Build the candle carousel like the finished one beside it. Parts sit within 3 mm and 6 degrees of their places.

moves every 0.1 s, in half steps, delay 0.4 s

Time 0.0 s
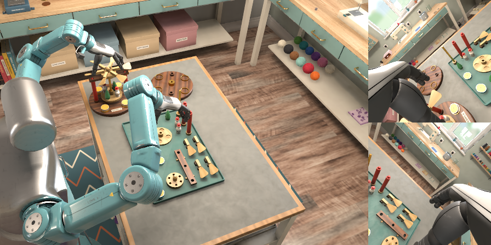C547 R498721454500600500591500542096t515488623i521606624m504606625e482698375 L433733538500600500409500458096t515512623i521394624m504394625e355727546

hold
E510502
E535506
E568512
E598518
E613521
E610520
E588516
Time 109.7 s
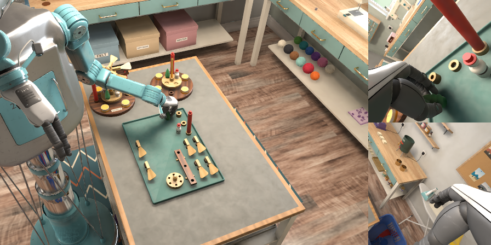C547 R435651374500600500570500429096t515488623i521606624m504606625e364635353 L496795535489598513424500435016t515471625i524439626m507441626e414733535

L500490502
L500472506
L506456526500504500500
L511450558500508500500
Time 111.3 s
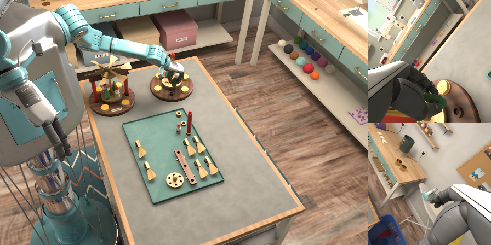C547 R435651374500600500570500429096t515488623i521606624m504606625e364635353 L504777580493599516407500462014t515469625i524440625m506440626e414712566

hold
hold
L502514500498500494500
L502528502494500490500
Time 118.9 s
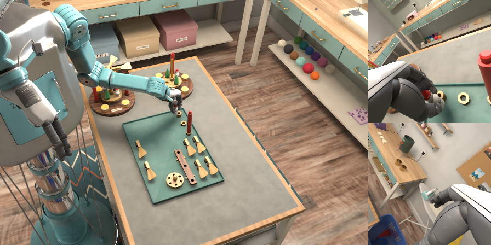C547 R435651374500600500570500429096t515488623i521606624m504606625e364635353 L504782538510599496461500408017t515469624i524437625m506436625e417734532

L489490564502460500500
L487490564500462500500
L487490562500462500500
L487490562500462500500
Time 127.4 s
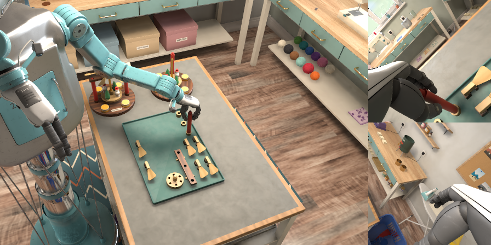C547 R435651374500600500570500429096t515488623i521606624m504606625e364635353 L520776513500600500406500465014t515468624i524438625m506438625e432729540

L500500500t501489496i499502498m500502498
Lt501490497i499503499
Li499505499m500504499
L500490500t500493498m500504498
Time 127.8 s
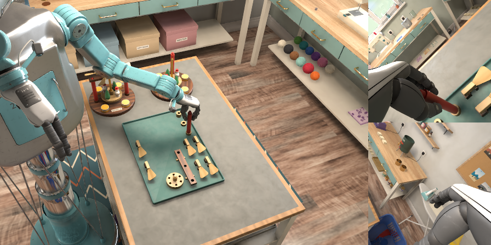C547 R435651374500600500570500429096t515488623i521606624m504606625e364635353 L520776513500600500406500465013t516467624i524439625m506439625e432729540

L500476500
L496462510
L490454528
L483458556
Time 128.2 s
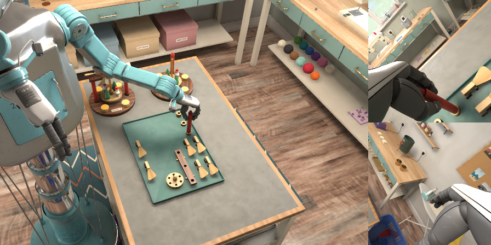C547 R435651374500600500570500429096t515488623i521606624m504606625e364635353 L520776513500600500406500465012t516466623i524439625m506440625e432729540

L471472584
L465484602
L463494608
L463498608e443466555
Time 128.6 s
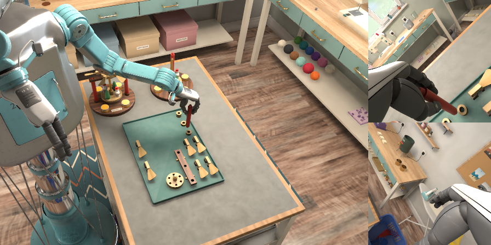C547 R435651374500600500570500429096t515488623i521606624m504606625e364635353 L518767519500600500406500465012t516466623i524439625m507440624e431726545

L463500608e442462549
L465500608e446462543
L463502608e450462537
L465502602e456464532
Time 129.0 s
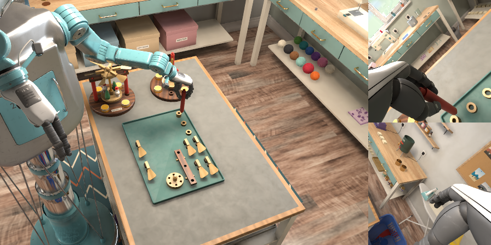C547 R435651374500600500570500429096t515488623i521606624m504606625e364635353 L511765541500600500406500466012t516466623i524439625m507440624e419720557

L469500592e464466526
L475502572e474474518
L483502550e484482512
L490502530e492490508
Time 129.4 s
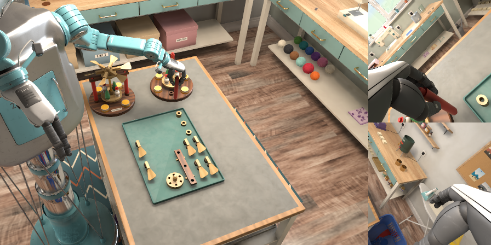C547 R435651374500600500570500429096t515488623i521606624m504606625e364635353 L503765566500600500406500466012t516466623i524439625m507440624e408712565

Le496496504
hold
hold
L500500500
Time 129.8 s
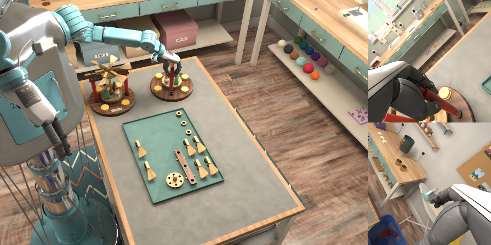C547 R435651374500600500570500429096t515488623i521606624m504606625e364635353 L499765575500600500406500466012t516466623i524439625m507440624e404708568

L500502500
L500510500498498496500
L500520498498500494500
L498526498
L498526500500500498500
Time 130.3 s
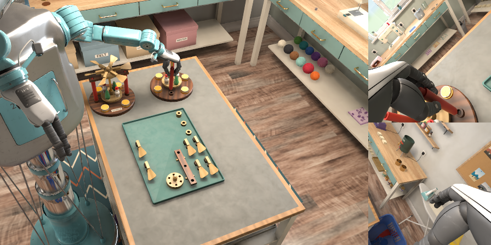C547 R435650374500600500570500429096t515488623i521606624m504606625e364635353 L499766575500600500406500465012t516466623i524439625m507440624e404708569

L500522500
L502518500
L500510500
hold
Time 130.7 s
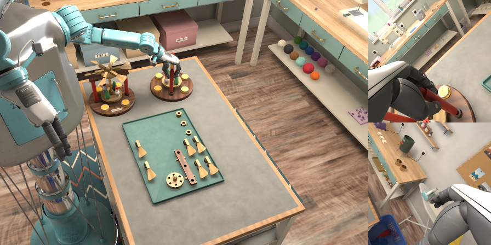C547 R435651374500600500570500429096t515488623i521606624m504606625e364635353 L499771575503600499406502465012t516466623i524439625m507440624e403710566

L500500500
hold
hold
Lt500496499i500502499m500502500
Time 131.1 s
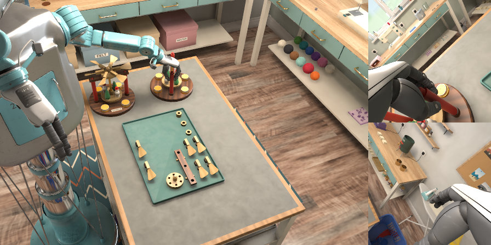C547 R435651374500600500570500429096t515488623i521606624m504606625e364635353 L499773575503600499406502465012t516466623i524439625m507440624e404711566

Lt500499500i500501500m500501500
Lt500501500i500499500m500499500
Lt500502500i500498500m500498500
Lt500502500i500497500m500497500
Lt500503500i500497500m500497500
Li500496500m500497500
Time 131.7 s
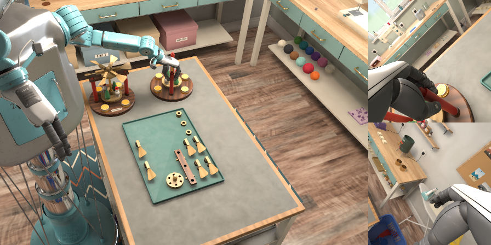C547 R435651374500600500570500429096t515488623i521606624m504606625e364635353 L499773575503600499406502465014t516468624i524438625m507439625e404711566

Lt500503500
Lm500498500
Lt500502500
L500488500
L500466498
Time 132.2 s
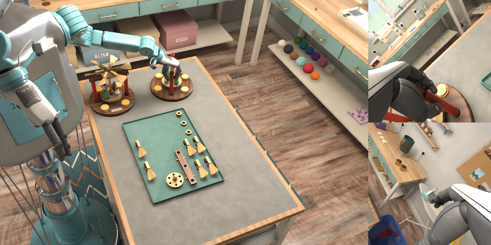C547 R435651374500600500570500429096t515488623i521606624m504606625e364635353 L499773575503600499406502465021t515471624i524434625m507435625e404711566

L500438494
L502414488
L504412472
L506432452
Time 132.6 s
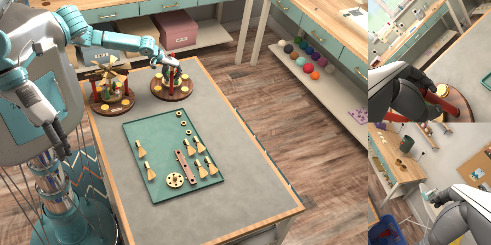C547 R435651374500600500570500429096t515488623i521606624m504606625e364635353 L500770575503600499406503465024t515472624i524433625m507434625e403710566

L509466430500500498500t500506500i500495500m500494500
L513502410498500494500e516530478
L515524396498500492500e518544466
L515532392498498492500e520550456
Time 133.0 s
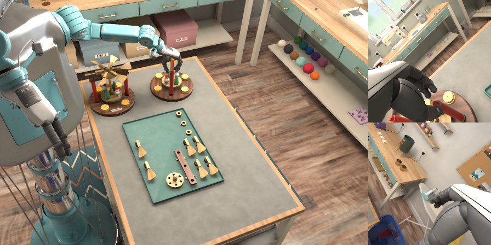C547 R435650374500600500570500429096t515488623i521606624m504606625e364635353 L500753569503600499406503465024t515473624i524433625m507434625e403706569

L515532392500498492500
L515532392500500492500
L515534392498500494500t500500501
L515532392498500496500
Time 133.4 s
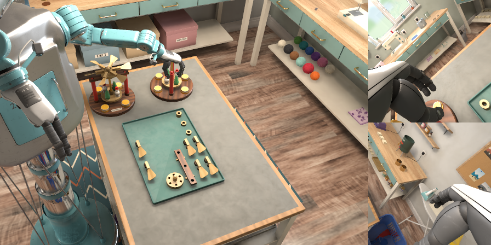C547 R435651374500600500570500429096t515488623i521606624m504606625e364635353 L503755552507600499407506465035t515478624i524428625m507428625e406715563

L515532392
L517532392500500502500
L517532392500500504500
L517532392500498506500
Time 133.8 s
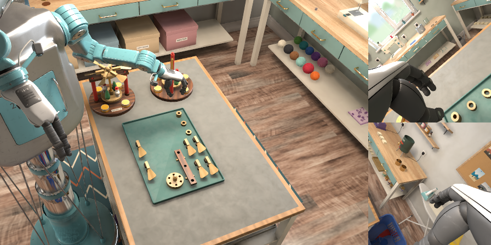C547 R435651374500600500570500429096t515488623i521606624m504606625e364635353 L506762529512599498407511464035t515479624i524428625m507428625e412726550

L517532392502498510500e549522421
L517534392502500512500
L517536392500500510500
L517538392500500510500e549504425
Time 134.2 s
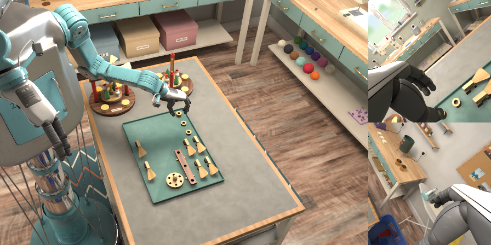C547 R435651374500600500570499429096t515488623i521606624m504606625e364635353 L510770504510599499407509463035t515478625i524428625m507428625e420733534

L515538402500500508500e553496439
L513538416e545492450
L509536436e536490464
L506530460e526492480
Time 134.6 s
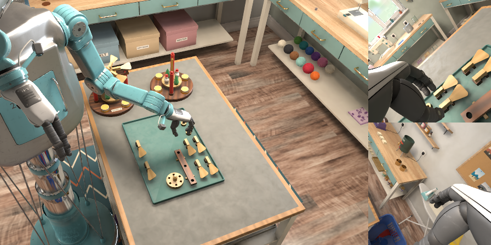C547 R435651374500600500570499429096t515488623i521606624m504606625e364635353 L513776484503600500407503463035t515478625i524428625m507428625e431735517

L504520482e514496490
L500510492e504498496
hold
hold
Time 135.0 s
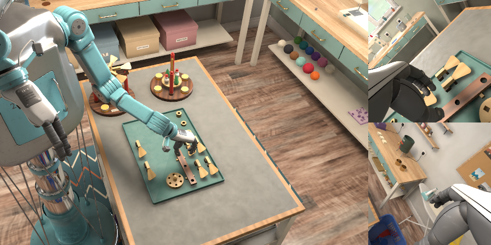C547 R435650374500600500570500429096t515488623i521606624m504606625e364635353 L515784468500600500407501463035t515478625i524428625m507428625e439734509

L500500502500500502500
hold
hold
L500518502
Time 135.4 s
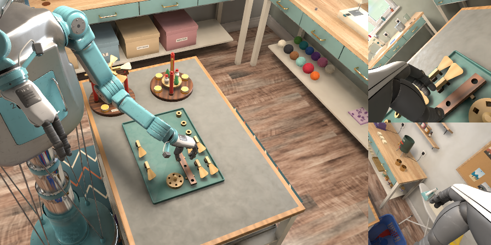C547 R435651374500600500570500429096t515488623i521606624m504606625e364635353 L515786466501600500407500463035t515478625i524428625m507428625e439733508

L500536502
L500548500
L500548500t500497500i500503500m500502500
L500540500t500496499i500501500m500501500
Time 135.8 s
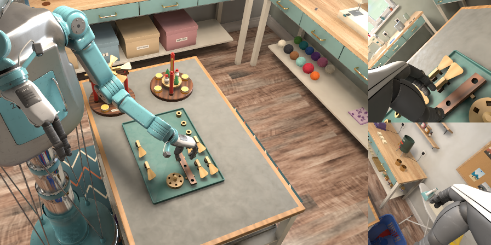C547 R435651374500600500570500429096t515488623i521606624m504606625e364635353 L515787466500600500407500463035t515478625i524428625m507428625e439733508

L500528500t501492498i499503499m500503499e508498502
L500514500t500499500i500501500m500499500e508498506
Lt500496500i500502500m500502500
L500500500t500493499i500504500m500503500
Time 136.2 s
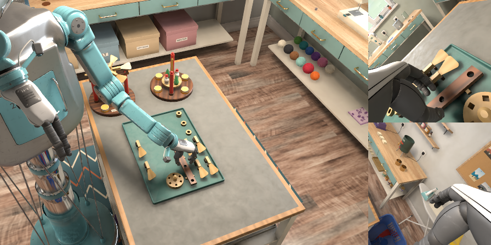C547 R435651374500600500570500429096t515488623i521606624m504606625e364635353 L515796466500600500407500463032t515476625i524430625m507429625e439733506

Lt500502500i500500501m500501500
Li500499500
Lt500502501i500501500
Lt500495499i500503499m500502500
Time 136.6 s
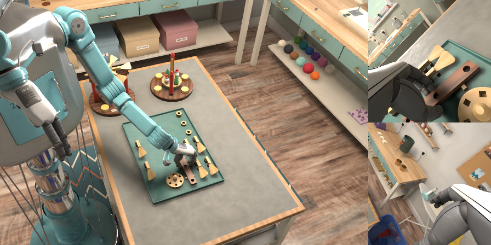C547 R435650374500600500570500429096t515488623i521606624m504606625e364635353 L515798466500600500407500463025t515471624i524432625m507431625e440733507

Lt501489498i499506499m500505499
Lt500498500i500503500m500503500
Lt500501500i499500500m500499500
Lt500496499i500502499m500501500
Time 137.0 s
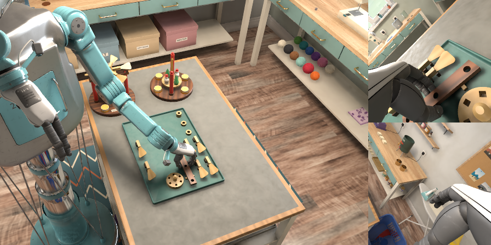C547 R435651374500600500570500429096t515488623i521606624m504606625e364635353 L515798467500600500407500463028t515474624i524432625m507430625e440733507

Lt501490497i499504499m499503499
Lt501488497i500506499m499505499
hold
Li499507498m500505498
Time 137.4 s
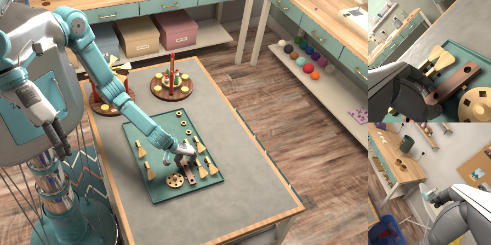C547 R435651374500600500570500429096t515488623i521606624m504606625e364635353 L515798466500600500407500463024t515472624i523433625m507432625e440733507

Lt501489497m500506498
L502486506
L504466514
L512452540
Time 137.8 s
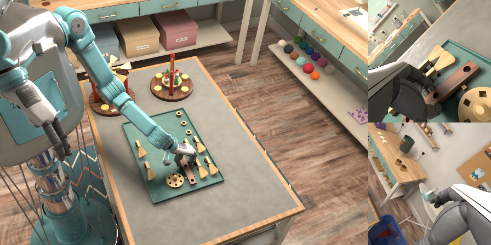C547 R435651374500600500570500429096t515488623i521606624m504606625e364635353 L515798466500600500407500463022t515470624i524434625m506433625e440733507

L521448570
L527450590500504500500
L529454596500508500500
L529458598500508500500e509478584
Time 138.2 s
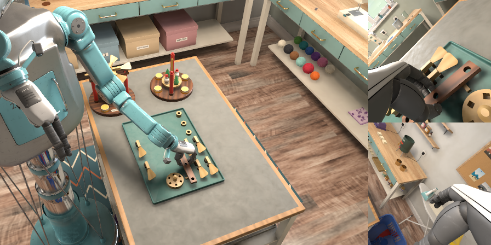C547 R435651374500600500570500429096t515488623i521606624m504606625e364635353 L516794468500600500407500463021t515470624i523434625m506433625e440733511

L529460598500508500500
L531460600500510500500
L531462600500510500500
L529464602500510500500
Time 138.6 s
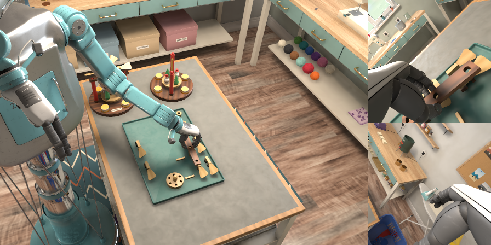C547 R435651374500600500570500429096t515488623i521606624m504606625e364635353 L521784487500600500406500466021t515470624i523434625m506433625e441730527

L527464602500510500500
L523462602502510500500
L517462602502508500500
L509462604500508500500
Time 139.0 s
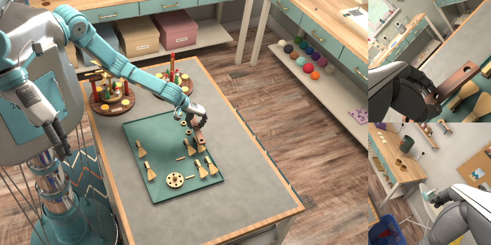C547 R435651374500600500570500429096t515488623i521606624m504606625e364635353 L528775510500600500404500473021t515470624i523434625m506433625e442723543

L501462604500510500500
L489460602500510500500
L479460600500510500500e463452558
L467460598500510500500
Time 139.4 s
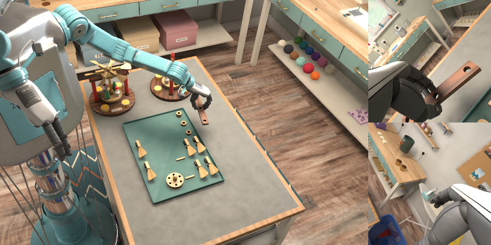C547 R435651374500600500570500429096t515488623i521606624m504606625e364635353 L532768529500600500402500479021t515470624i523434625m506433625e441714556

L459460594502510500500
L453460592502508500500
L449462591500508500500
L445464589500510500500t500489498m500505499e442486517
